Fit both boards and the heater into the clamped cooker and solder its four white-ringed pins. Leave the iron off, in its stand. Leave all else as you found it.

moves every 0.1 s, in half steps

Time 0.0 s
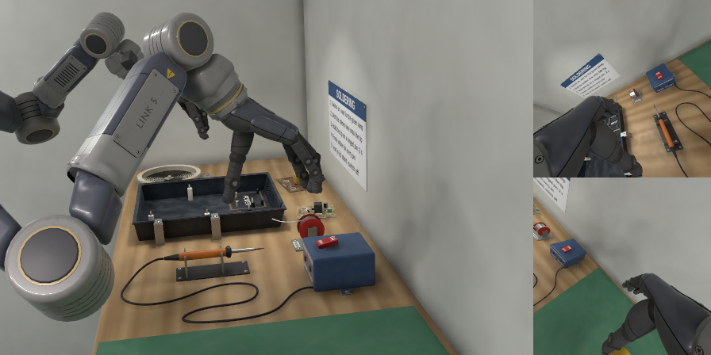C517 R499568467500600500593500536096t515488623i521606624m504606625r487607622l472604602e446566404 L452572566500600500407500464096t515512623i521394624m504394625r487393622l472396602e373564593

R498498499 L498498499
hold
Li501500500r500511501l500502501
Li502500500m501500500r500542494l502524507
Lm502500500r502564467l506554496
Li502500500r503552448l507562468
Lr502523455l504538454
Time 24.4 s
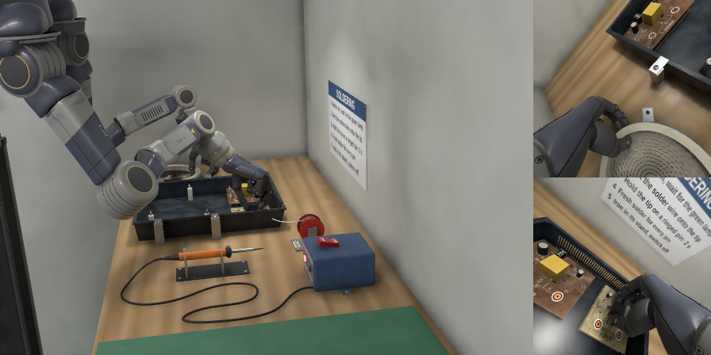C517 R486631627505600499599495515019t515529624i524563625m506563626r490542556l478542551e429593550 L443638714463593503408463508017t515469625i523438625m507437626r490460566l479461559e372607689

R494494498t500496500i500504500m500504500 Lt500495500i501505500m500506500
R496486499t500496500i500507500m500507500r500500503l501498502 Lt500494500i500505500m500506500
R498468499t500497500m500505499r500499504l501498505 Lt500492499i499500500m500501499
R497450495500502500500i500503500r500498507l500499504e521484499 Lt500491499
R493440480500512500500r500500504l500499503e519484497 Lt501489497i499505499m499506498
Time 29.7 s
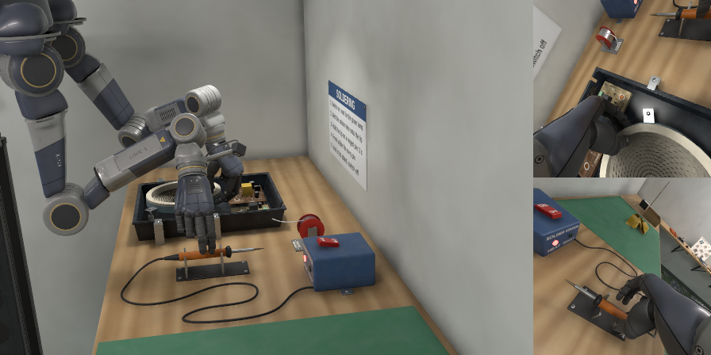C517 R464627557500600500514500401030t515525624i524569625m506569625r490541566l478539560e390609571 L463627632463592514414461534010t515467625i525443625m506441626r490462558l478458551e408597685

R498518501 L498504501500502500500
R498510499 L498502499500498500500
R498506499 L498502499501494502500
L498504499501498502500
L500504500
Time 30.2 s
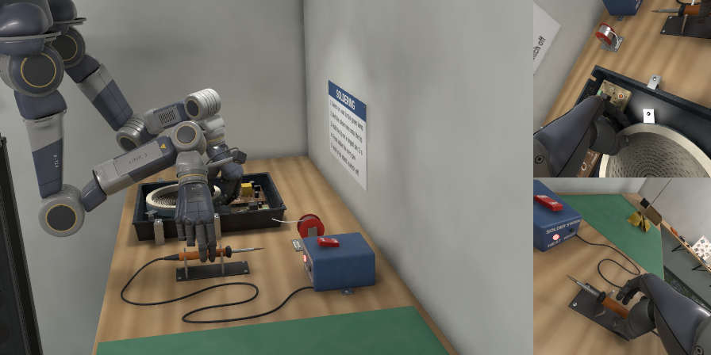C517 R464631558500600500514500401030t515525624i524569625m506569625r490541566l478539560e389609570 L463629632464592513414461532010t515467625i525443625m506441626r490462558l478458551e407598685

L498506501501502502500
L498504501
L498502499
hold
hold
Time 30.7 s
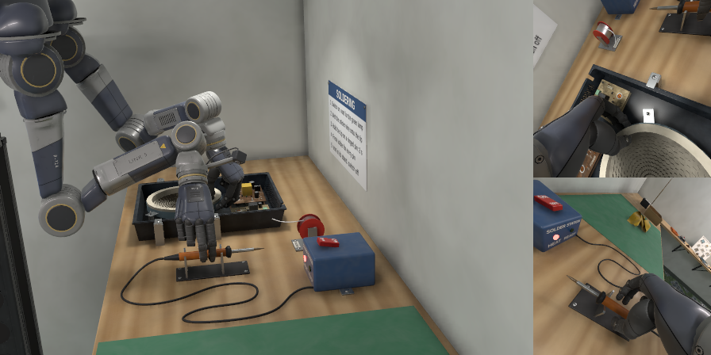C517 R464631558500600500514500401030t515525624i524569625m506569625r490541566l478539560e389609570 L463630632463592514414461533010t515467625i524443625m506441626r490462558l478458551e406598685

hold
Rt501512500i498495500m497494501
Rt502515498i498489497m498490496
Rt502516498i498489497m498489496
Rt503518496i499489497m500489495
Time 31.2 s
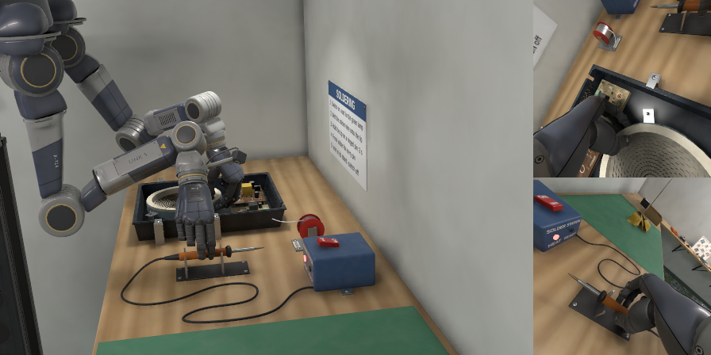C517 R464631558500600500514500401012t516534624i522561624m504561623r490541566l478539560e389609570 L463630632463592514414461533010t515467625i524443625m506441626r490462558l478458551e407598685

Rt502518496i499490497m500490495
Rt502521493i499490496m501490494
Rt501523492
Rm500491496
Ri499491497m500491496
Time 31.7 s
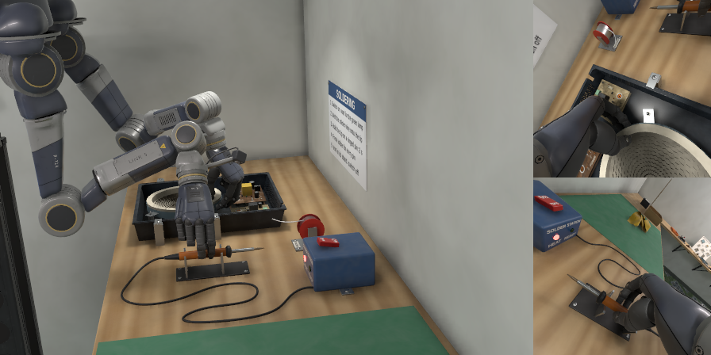C517 R464631558500600500514500401011t516535625i522560623m504560622r490541566l478539560e389609570 L463630632463592514414461533010t515467625i524443625m506441626r490462558l478458551e407598685

hold
hold
L498498501500500500500t502487496i498507497m500507497
Lt500501500i500501500m500501500
L496498501500500500500t500502500i500499500m500498500
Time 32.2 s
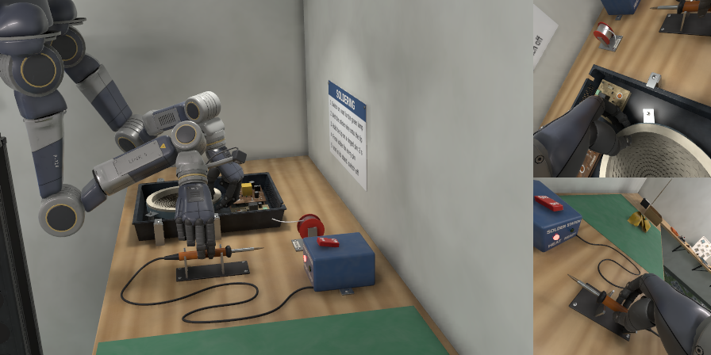C517 R464630558500600500514500401011t515535625i521560623m504560622r490541566l478539560e389609570 L463630632464592513414462533012t515468625i525442626m507441626r490462558l478458551e406598685

Lt500502500i500497500m500497500
Lt500503500i500496500m500496500
Lt500506500i500492500m500493500r500500502l500501501
Lt500507500i500491500m500492500r500499505l500500503
Lt500505499m500494499l500501504
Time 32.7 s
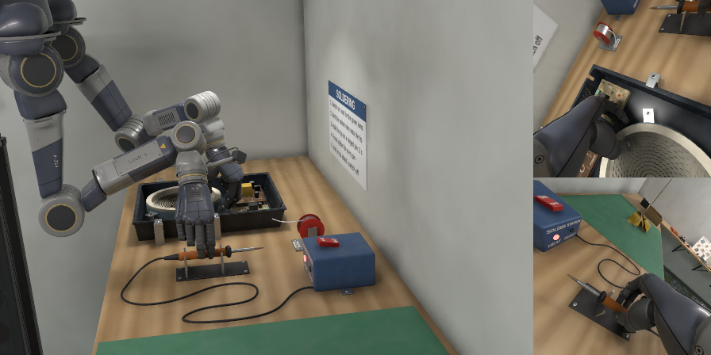C517 R464630558500600500514500401011t515535625i521560623m504560622r490541566l478539560e389609570 L463630632464592514414461533028t514475625i525432626m507432626r490462561l478459553e406598685

Ll501503504
Li499499500r500500502l501502505
Lt501500500r500499502
hold
R498494499 Ll500500502
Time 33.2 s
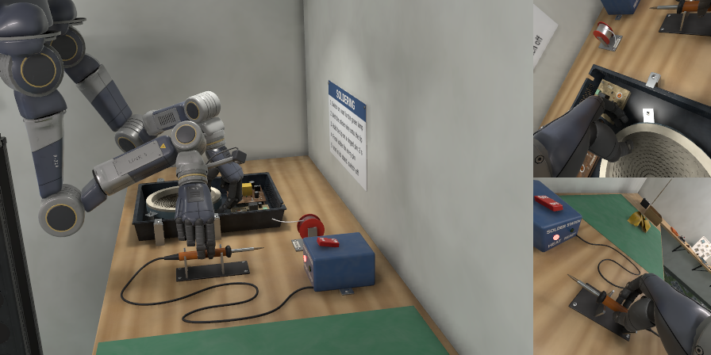C517 R464630558500600500514500401011t516535625i521560623m504560622r490541566l478539560e389609570 L463630632464592514414461533031t515476624i524430626m507430625r490461565l479461558e406598685

R498486499 L498498501r500499501
R500468500499498502500 L496494501
R501444502498498501500 L496488501
R509436506495490503500 L498476501
R518446511490478508500 L498460499
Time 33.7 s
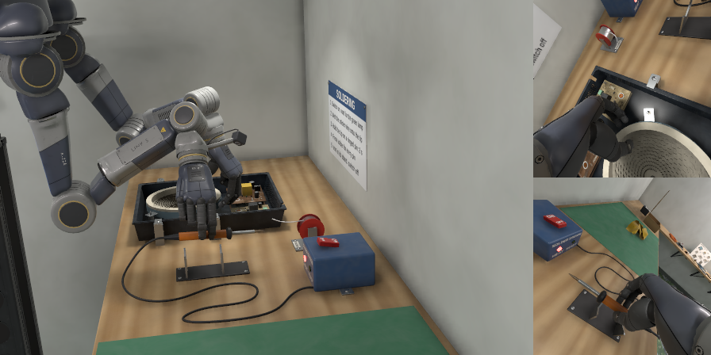C517 R466619558498600497520498402010t516535625i521560624m504560622r490541566l478539560e394608574 L463626632464592514414461533031t515476624i524430626m507430625r490460566l479461560e407598685

R525462515485472511500 L498440506e529480509
R529476516485470511500 L498416516499500498500
R529482516485470511500 L498418541498500493500
R527484517485468511500 L498444572497498489500
R527484517485468511500 L498468595494498484500
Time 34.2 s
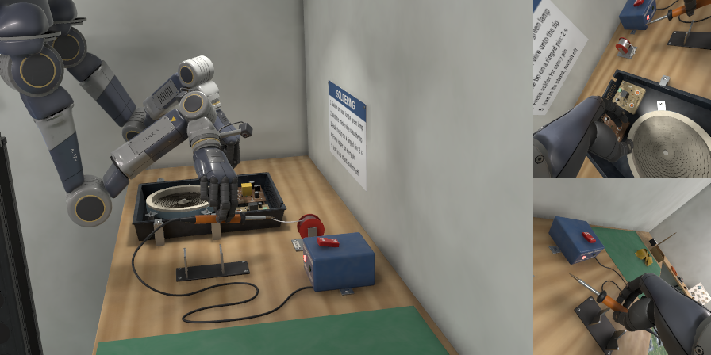C517 R474613562490598481548488413010t516535625i521560624m504560622r490541566l478539560e401607577 L463609644470595511411468533031t515476624i524430626m507430625r490460566l479461560e410595690

R527482517485470511500 L499482605494498482500
R527482515485470511500 L499488607494498482500
R527484515485468511500 L499490605494498482500e438518525
R527486515485468511500 L500490603494498482500e441516520
R527484515485470511500 L500490603494498482500
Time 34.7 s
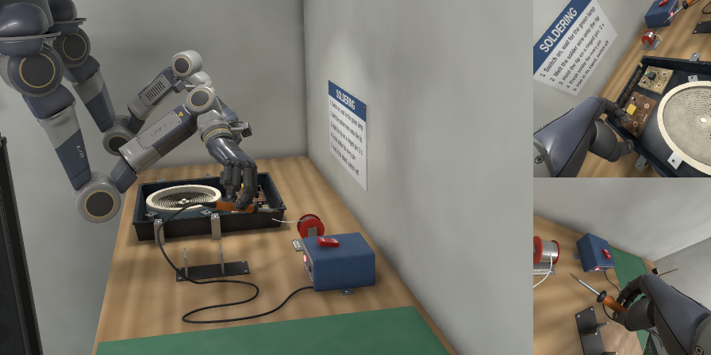C517 R481608566488592464573483433010t516535625i521560624m504560622r490541566l478539560e405606579 L464606673487599504406487533031t515476624i524430626m507430625r490460566l479461560e392601697

R526484513485470511500 L498490605494498484500
R525484515485470511500 L498490605494498482500
R527484515485468511500 L500490603494496482500
R527484515487468511500 L500490603494496482500
R526484513487470511500 L499490605494498482500
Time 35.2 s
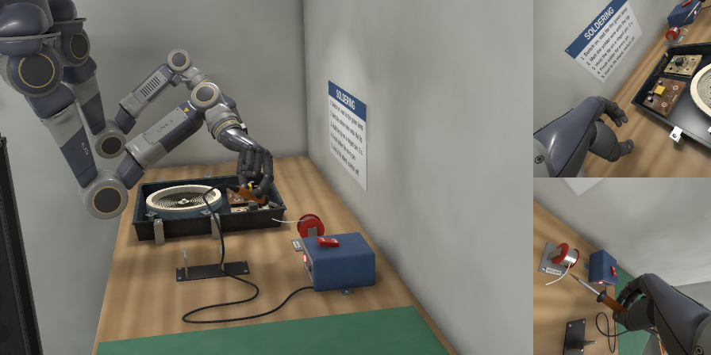C517 R489604570492585448590484460010t516535625i521560624m504560622r490541566l478539560e408604580 L465604702504600498405505530031t515476624i524430626m507430625r490460566l479461560e382603699

R526484513485470511500 L500490603494498482500
R525484515485468511500 L499492591496498484500e490490524
R523484514485468511500 L499494568497498489500
R524484512485470511500 L497494543498498491500
R526486511487470511500 L498496522
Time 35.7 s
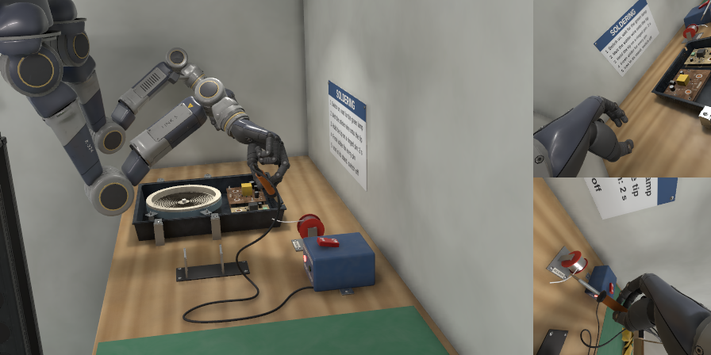C517 R497599573500575434599491490010t516535625i521560624m504560622r490541566l478539560e411603581 L465602721516599495406517529031t515476624i524430626m507430625r490460566l479461560e380601703

R526486511487470511500 L499498510501500498500
R524486512485470511500
R520496511487474509500
R513516505492482506500
R506526502495490503500 L497498497
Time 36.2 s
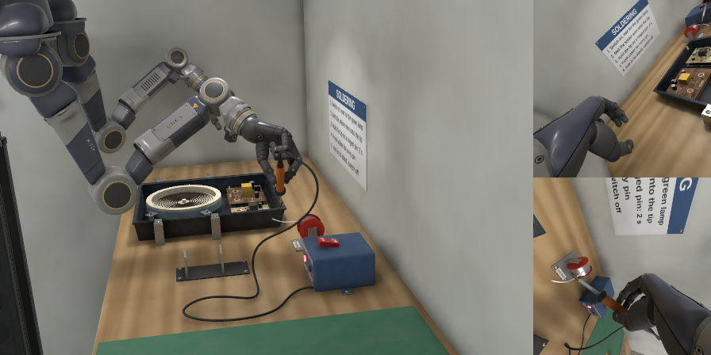C517 R503600576510568427599500513010t516535625i521560624m504560622r490541566l478539560e413602581 L465602722517598495406517529031t515476624i524430626m507430625r490460566l479461560e380600704

R500522500
R499512498500498500500
hold
hold
hold
hold
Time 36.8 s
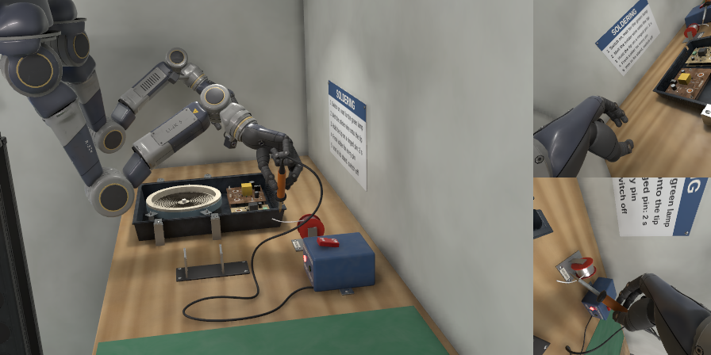C517 R503602576510568427599500514010t516535625i521560624m504560622r490541566l478539560e412603580 L465602722516598495406517529031t515476624i524430626m507430625r490460566l479461560e379601704

hold
hold
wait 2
R491512494
R485524486
R484520483
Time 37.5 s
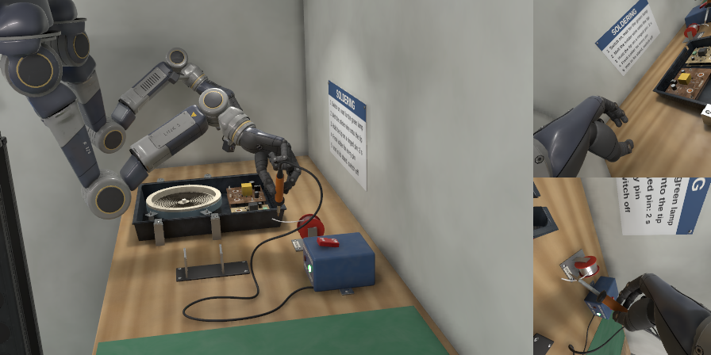C517 R502605575510568427599500514010t516535625i521560624m504560622r490541566l478539560e409604578 L465602722516598495406517529031t515476624i524430626m507430625r490460566l479461560e380601704

R487510488
R491504494
hold
hold
hold
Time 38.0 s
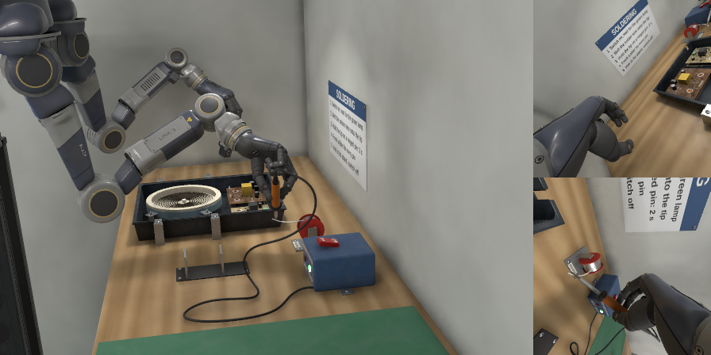C517 R500606573510568427599500514010t516535625i521561624m504559622r490541566l478539560e407605577 L465602722516598495406517529031t515476624i524430626m507430625r490460566l479461560e380601704

hold
hold
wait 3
R500488500
R501476504
R493468519
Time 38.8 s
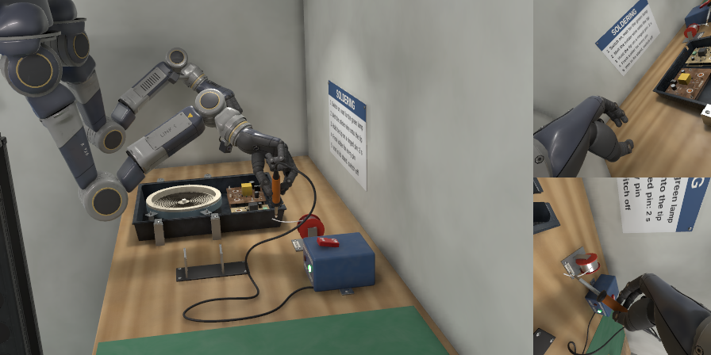C517 R501603574510568427599500514010t516535625i521561624m504559622r490541566l478539560e409605578 L465602722516598495406517529031t515476624i524430626m507430625r490460566l479461560e380601704

R481468534
R462480550
R446496558
R438504562
R438506562
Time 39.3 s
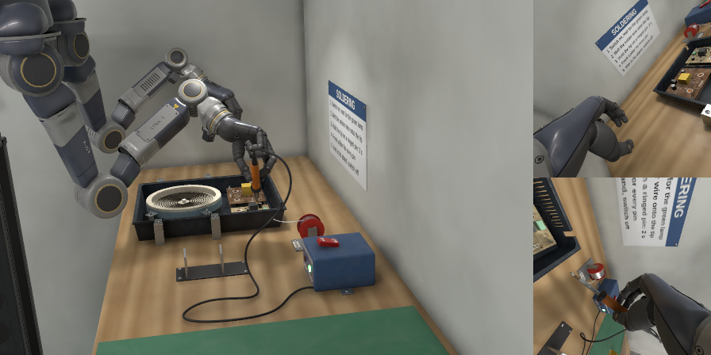C517 R488601590511568427599500515010t516535625i521561624m504559622r490541566l478539560e407605581 L465602722516598495406517529031t515476624i524430626m507430625r490460566l479461560e380601704

R445518560
R453532552
R471538534
R488534515
R497526505
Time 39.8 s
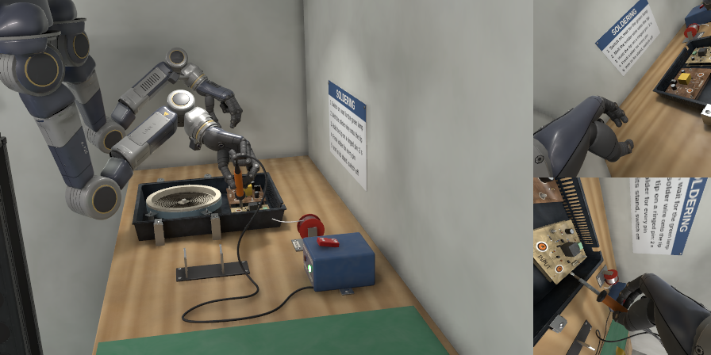C517 R480609600510568427599500514010t516535625i521561624m504559622r490541566l478539560e403606581 L465602722516598495406517529031t515476624i524430626m507430625r490460566l479461560e380601704

R498516501
R498508499
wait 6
R499498498
hold
hold
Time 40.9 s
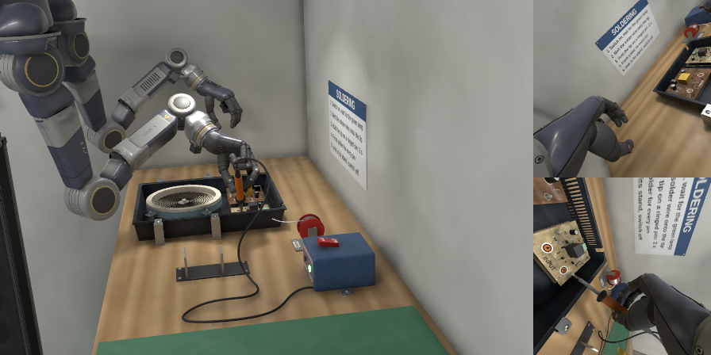C517 R480611600510568427599500514010t516535625i521561624m504559622r490541566l478539560e402606580 L465602722516598495406517529031t515476624i524430626m507430625r490460566l479461560e380601704

R498504499
R496512501
R496514499
R498512499
R499508498
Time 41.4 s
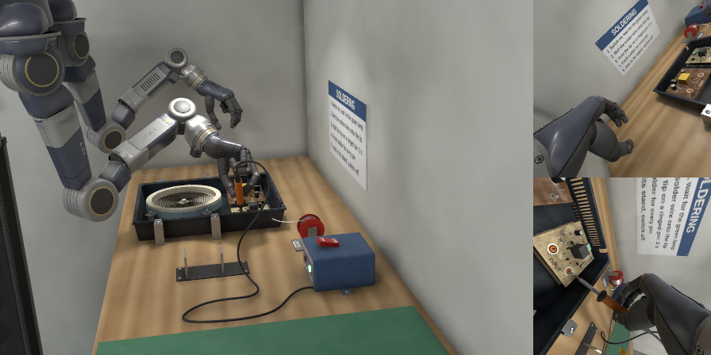C517 R480614601510568427599500514010t516535625i521561624m504559622r490541566l478539560e401606580 L465602722516598495406517529031t515476624i524430626m507430625r490460566l479461560e380601704

hold
hold
hold
hold
hold
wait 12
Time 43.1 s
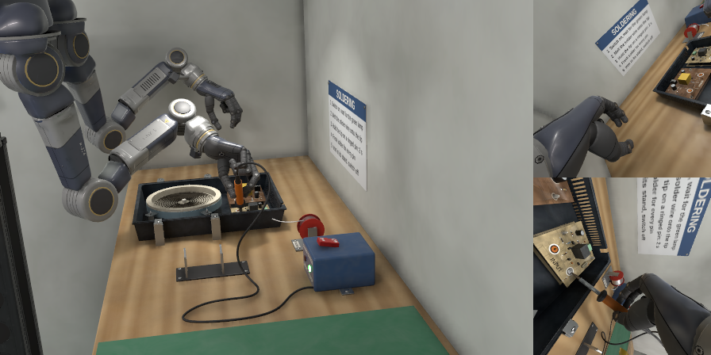C517 R480614601510568427599500514010t516535625i521561624m504559622r490541566l478539560e401606579 L465602722516598495406517529031t515476624i524430626m507430625r490460566l479461560e380601704

hold
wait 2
R499486498
R499472496
R500452492
R505438487
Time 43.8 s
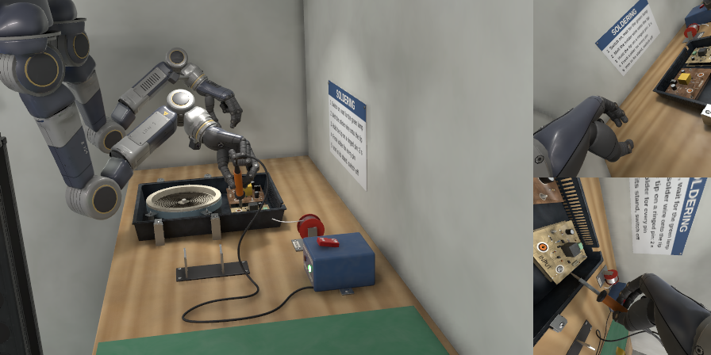C517 R480606600510568427599500514010t516535625i521561624m504559622r490541566l478539560e403606581 L465602722516598495406517529031t515476624i524430626m507430625r490460566l479461560e380601704

R523446469
R543464447e517494506
R556482436
R561494433
R563500434
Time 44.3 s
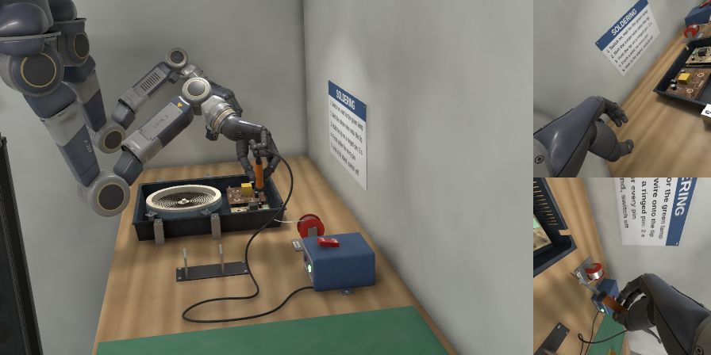C517 R494600585510568427599501514010t516535625i521561624m504559622r490541566l478539560e408604582 L465602722516598495406517529031t515476624i524430626m507430625r490460566l479461560e380601704

R558502437
R541512447
R523524460
R506526477
R497518489
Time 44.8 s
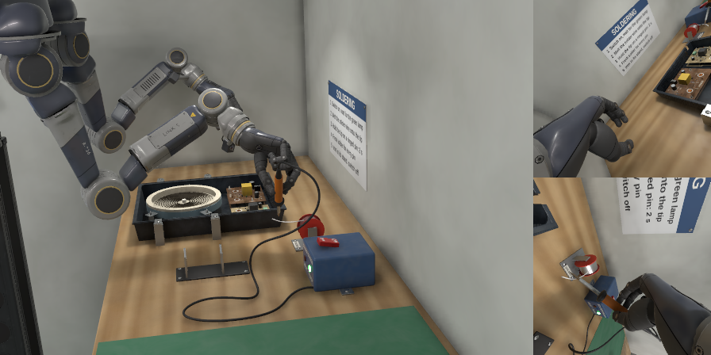C517 R502605574510568427599501514010t516535625i521561624m504559622r490541566l478539560e410604579 L465602722516598495406517529031t515476624i524430626m507430625r490460566l479461560e379601704

R490512491
R486508490
R490504491
hold
hold
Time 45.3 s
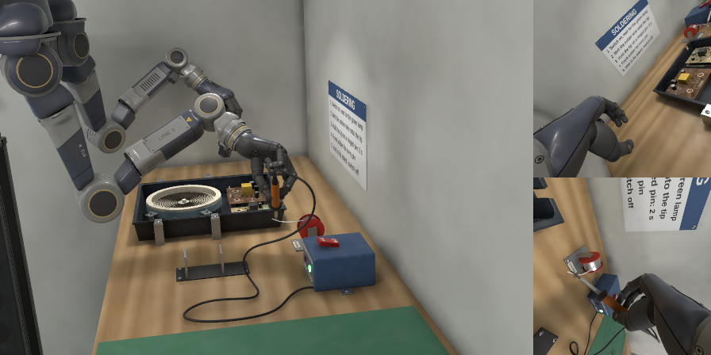C517 R500606573510568427599500514010t516535625i521561624m504559622r490541566l478539560e407605577 L465602722516598495406517529031t515476624i524430626m507430625r490460566l479461560e380601704

hold
hold
hold
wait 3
R499486502
R500474508
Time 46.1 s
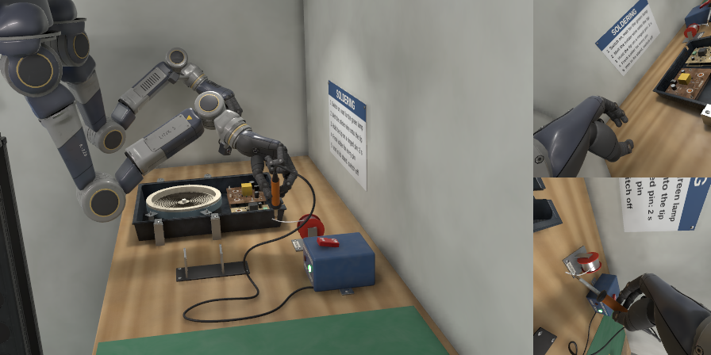C517 R500604573510568427599500514010t516535625i521561624m504559622r490541566l478539560e407605578 L465602722516598495406517529031t515476624i524430626m507430625r490460566l479461560e380601704

R491468529
R474470551
R457482571
R443496582
R437504585
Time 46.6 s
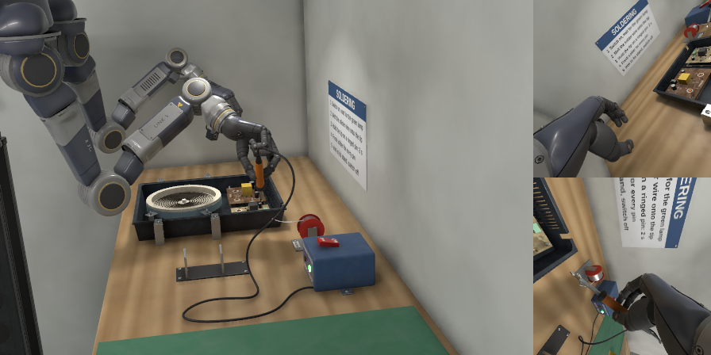C517 R490600591511568427599500515010t516535625i521561624m504559622r490541566l478539560e408604582 L465602722516598495406517529031t515476624i524430626m507430625r490460566l479461560e380601704

R437506585
R441514584
R446524579
R464534553
R483538527
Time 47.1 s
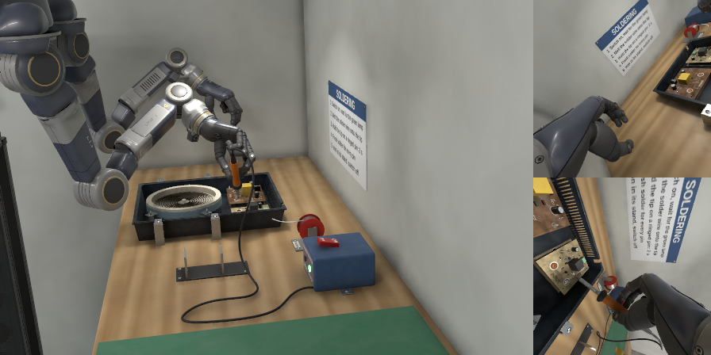C517 R477606610511568427599500514010t516535625i521561624m504559622r490541566l478539560e406604587 L465602722516598495406517529031t515476624i524430626m507430625r490460566l479461560e380601704

R496532509
R499520502
hold
hold
hold
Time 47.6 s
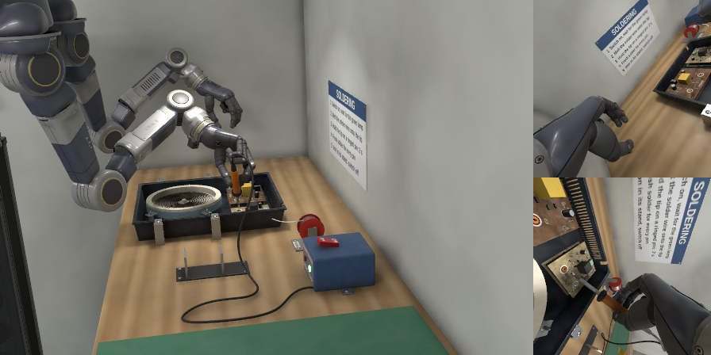C517 R477610611510568427599500514010t516535625i521561624m504559622r490541566l478539560e405604586 L465602722516598495406517529031t515476624i524430626m507430625r490460566l479461560e380601704

hold
hold
R498508499
R496516501
R496516501
R498512499
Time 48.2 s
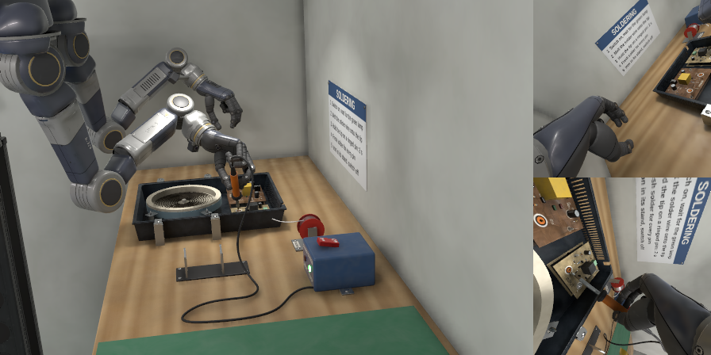C517 R477613612510568427599500514010t516535625i521561624m504559622r490541566l478539560e404604586 L465602722516598495406517529031t515476624i524430626m507430625r490460566l479461560e380601704

R498506499
hold
hold
hold
hold
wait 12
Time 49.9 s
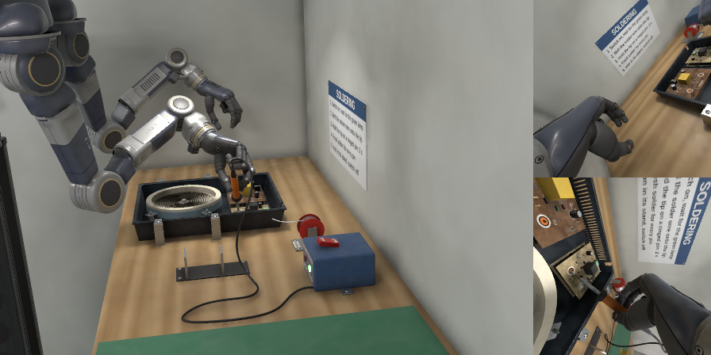C517 R477614612510568427599500514010t516535625i521561624m504559622r490541566l478539560e404604585 L465602722516598495406517529031t515476624i524430626m507430625r490460566l479461560e380601704

hold
hold
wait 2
R499488496
R499472496
R500452492
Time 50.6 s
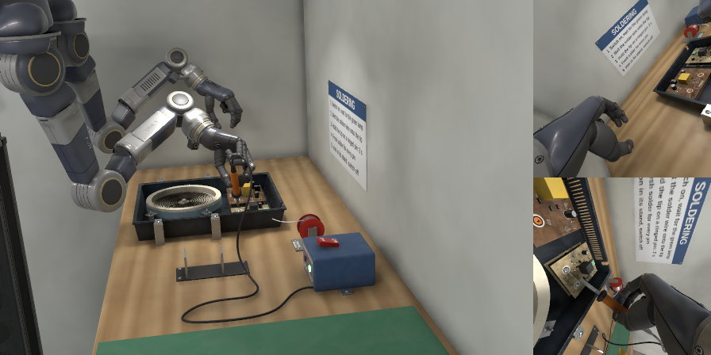C517 R477610612510568427599500514010t516535625i521561624m504559622r490541566l478539560e404604586 L465602722516598495406517529031t515476624i524430626m507430625r490460566l479461560e380601704

R504438485
R519444466
R535462443
R548482428
R553494425
